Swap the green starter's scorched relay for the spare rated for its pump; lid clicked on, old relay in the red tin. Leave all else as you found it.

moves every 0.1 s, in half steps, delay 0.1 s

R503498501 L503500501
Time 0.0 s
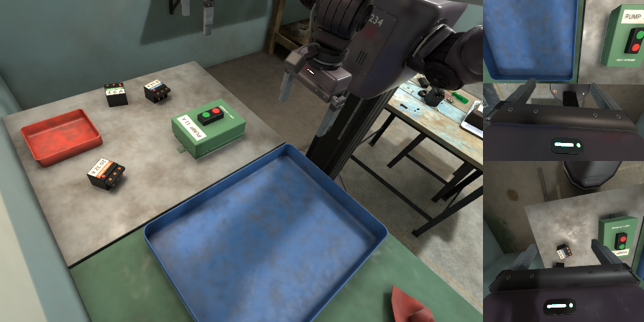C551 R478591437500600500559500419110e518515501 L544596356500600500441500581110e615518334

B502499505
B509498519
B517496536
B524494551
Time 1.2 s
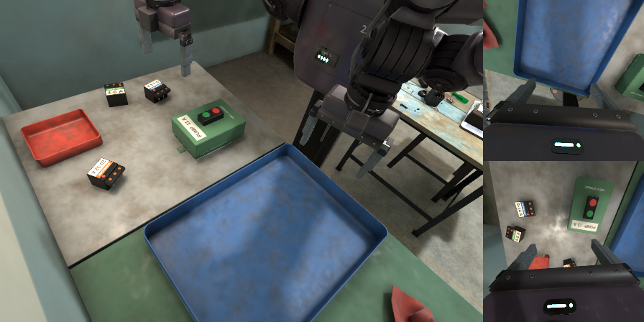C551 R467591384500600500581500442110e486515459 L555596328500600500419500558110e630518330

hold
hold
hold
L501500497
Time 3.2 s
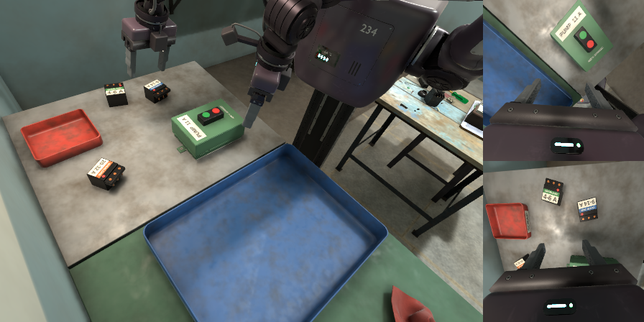C551 R450608396478598499558514580074e484518466 L513601366486599510530495595089e597516343

R475526518508424510500 L426510569501566513500
R475526518508424510500 L431516565500564511500
R477526518508424510500 L442530556500552511500
R477526518508424510500 L455542545501540508500
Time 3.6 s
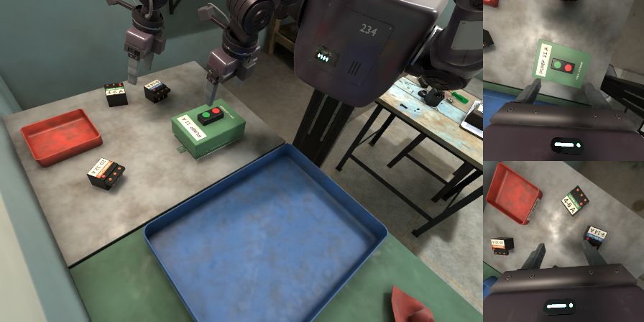C551 R444613400474596492510511599074e483521472 L499604379485598516567498574089e587518350

R478524515508424510500 L475542525500522504500
R478524515508424510500 L492536507
R480522516507430508500 L503520501501500502500
R484518515507440506500
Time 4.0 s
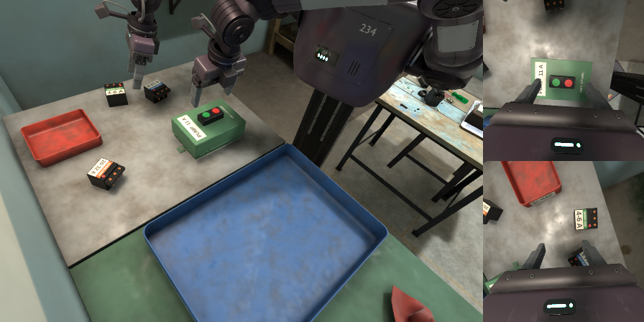C551 R438620404475595482449503586074e483526481 L494613384485597519577500564089e579523353

R492510507504466505500 L504498499
R499502503
R503498501501498502500
hold
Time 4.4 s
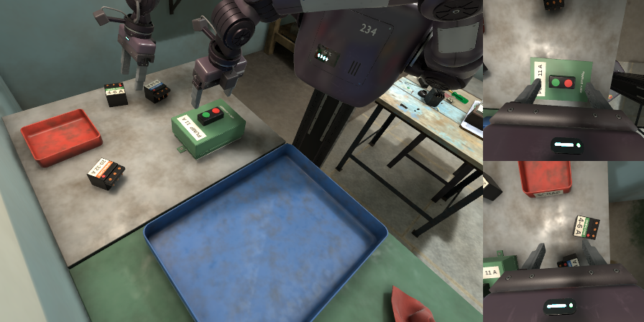C551 R436622405476595480436500577074e483526481 L494613384485597519577500564089e579523353

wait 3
R504496500 L504498500
hold
R505496502
L504498500
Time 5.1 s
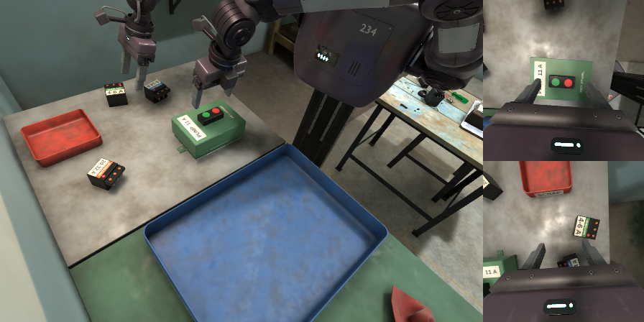C551 R437621405476595480436500577074e484526482 L494613384485597519577500564089e579523353

hold
hold
L504518499500498500500e493506503
L503538497
L503550497500498500500
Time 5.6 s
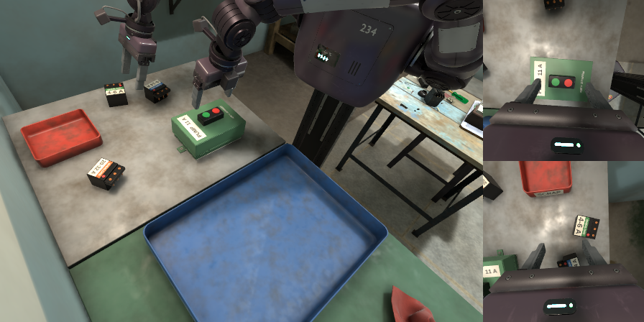C551 R437621405476595480436500577074e484526482 L494616384485597518576500565089e578525352

L503550497
L504540499
L504528500
L504514500
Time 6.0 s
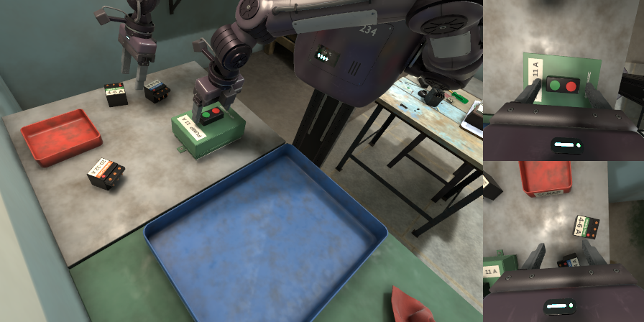C551 R437621405476595480436500577074e484526482 L494626383485597519576500565089e575529351

hold
hold
L502498499500500500460
L502498499500500500460
L503498501500500500460
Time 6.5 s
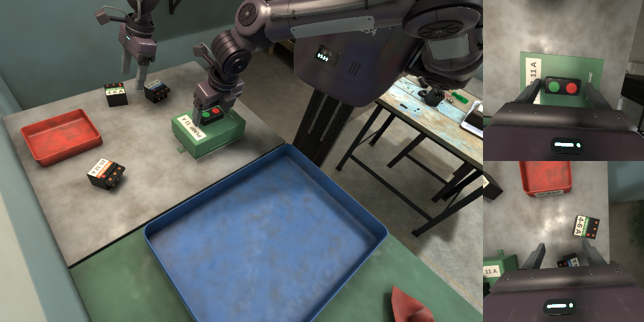C551 R437621405476595480436500577074e484526482 L494627383485597519576500565089e575529351

L504498500501500502460
L504498500501500502460
L505498502500500500490
L505498502500500500490
